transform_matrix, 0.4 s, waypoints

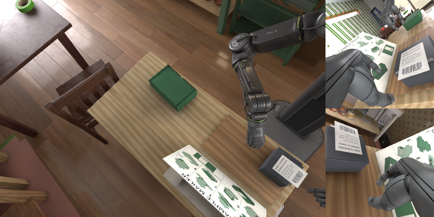R 466 -113 145, 0 0 -100, 60 80 0, 15, tips 13 20 105, 13 58 106, 6 37 62, -8 34 56, -18 33 50. L 453 166 131, 23 -37 -90, -47 77 -43, 29, tips 13 -10 105, 12 -67 106, 5 -36 62, -9 -34 55, -18 -33 50. Base. Camera 821 -126 1071, -18 -35 -92, -75 65 -11
right matrix: -0.798 0.602 -0.002 0.466 0.602 0.798 -0.004 -0.113 -0.001 -0.004 -1.000 0.145; gripper: 0.015; thumb: 0.013 0.020 0.105; index: 0.013 0.058 0.106; middle: 0.006 0.037 0.062; ring: -0.008 0.034 0.056; little: -0.018 0.033 0.050
left matrix: -0.851 -0.473 0.227 0.453 -0.524 0.767 -0.369 0.166 0.001 -0.433 -0.901 0.131; gripper: 0.029; thumb: 0.013 -0.010 0.105; index: 0.012 -0.067 0.106; middle: 0.005 -0.036 0.062; ring: -0.009 -0.034 0.055; little: -0.018 -0.033 0.050
base: 0.000 0.000 0.000

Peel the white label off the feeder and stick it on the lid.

right matrix: -0.798 0.602 -0.002 0.466 0.602 0.798 -0.005 -0.113 -0.002 -0.005 -1.000 0.145; index: 0.012 0.058 0.106; middle: 0.006 0.037 0.063; ring: -0.009 0.034 0.055
left matrix: -0.916 -0.325 0.233 0.441 -0.400 0.745 -0.534 0.163 0.000 -0.583 -0.813 0.117; gripper: 0.021; thumb: 0.013 -0.016 0.105; index: 0.012 -0.062 0.106
